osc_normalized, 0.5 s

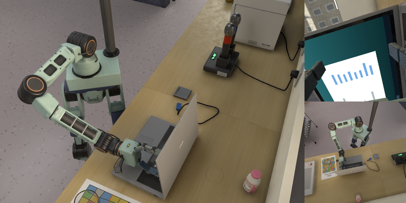R 654 271 122, 61 79 10, 4 9 -99, 138. Camera 1216 119 1074, -68 13 -72, 19 98 0

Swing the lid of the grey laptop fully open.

[0.042, 0.068, -0.126, -0.099, 0.078, -0.009, -1.00]
